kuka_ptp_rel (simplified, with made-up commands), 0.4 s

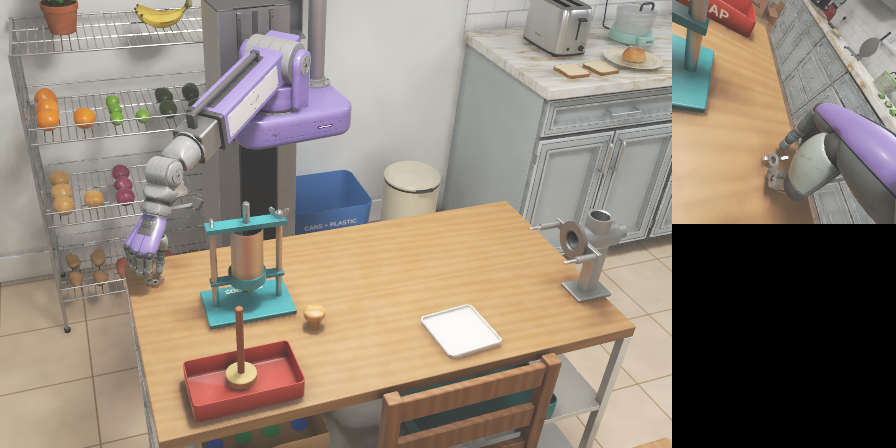R joints 50 80 56 6 -44 -10, 481 -472 31, 0 0 -100, 73 -68 0, 13, tips 15 26 122, 15 70 123, 7 37 87, -9 32 78, -18 32 70. Torso joints 701. Base. Camera 1796 -728 1039, -73 40 -55, 45 89 5

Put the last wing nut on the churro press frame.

PTP_REL {A1 0.00, A2 -1.22, A3 1.8, A4 0.17, A5 1.21, A6 -0.23}
GRIP(12.2)
